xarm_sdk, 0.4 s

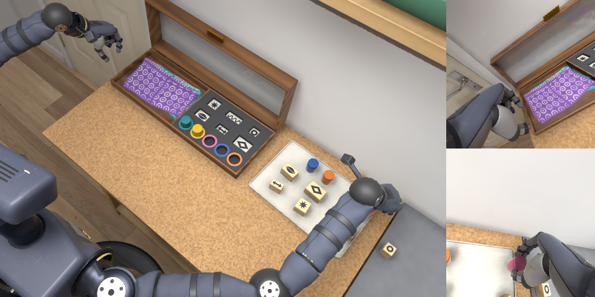R 647 -614 65, 0 0 -100, 82 -57 0, 24, tips 15 25 124, 24 63 126, 6 66 125, -10 41 57, -22 41 51. L 589 273 168, -1 -9 -100, -100 9 0, 19, tips 15 -23 124, 15 -70 126, 6 -43 74, -10 -41 66, -21 -39 60. Base. Camera 55 -492 1081, 43 27 -86, 57 -82 2
right.set_servo_cartesian([646.8, -613.6, 65.3, 179.8, -0.1, 55.1])
right.set_gripper_position(214)
right.move_thumb(15.3, 25.2, 124.4)
right.move_index(24.3, 63.1, 125.8)
right.move_middle(6.5, 65.7, 125.3)
right.move_ring(-9.6, 41.2, 56.6)
right.move_little(-21.6, 41.3, 51.4)
left.set_servo_cartesian([588.7, 273.1, 167.6, -179.9, -4.9, -95.0])
left.set_gripper_position(166)
left.move_thumb(14.7, -22.9, 124.4)
left.move_index(15.0, -70.3, 125.6)
left.move_middle(6.2, -43.2, 74.2)
left.move_ring(-10.2, -40.6, 66.0)
left.move_little(-21.1, -39.4, 59.5)
base.move(0.0, 0.0, 0.0)

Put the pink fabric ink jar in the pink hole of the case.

right.set_servo_cartesian([639.3, -570.0, 107.7, 180.1, -0.5, 56.5])
right.set_gripper_position(84)
right.move_thumb(16.3, 41.1, 120.4)
right.move_index(22.9, 55.3, 123.6)
right.move_middle(6.4, 57.8, 122.3)
right.move_ring(-10.6, 43.2, 55.6)
right.move_little(-21.3, 41.5, 51.3)
left.set_servo_cartesian([588.6, 273.5, 167.6, -179.9, -5.0, -95.0])
left.set_gripper_position(162)
left.move_thumb(14.6, -23.6, 124.5)
left.move_index(14.8, -70.1, 125.6)
left.move_middle(6.1, -43.3, 74.0)
left.move_ring(-10.3, -40.6, 66.2)
left.move_little(-21.4, -39.1, 59.3)
base.move(0.1, 0.0, 0.0)
